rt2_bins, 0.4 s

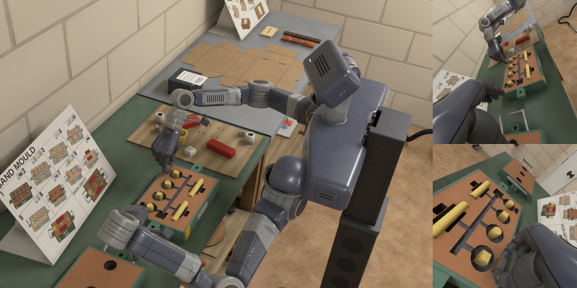R 532 9 932, 2 1 -100, -2 100 1, 10, tips 15 29 124, 15 63 125, 7 45 63, -10 43 56, -22 42 51. L 391 423 1063, 6 -16 -98, -34 92 -17, 96, tips 15 12 123, 21 -106 124, 4 -106 125, -13 -107 122, -28 -104 102. Base. Camera -111 1221 2109, 29 -74 -61, -91 -41 7

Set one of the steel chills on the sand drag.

0 128 128 122 128 128 128 255 128 128 128 128 128 128 128 128 128 128 128 128 128 128 128 128 128 128 128 128 128 0 128 128 128 128 128 128 128 128 128 128 128 128 128 128 128 128 128 128
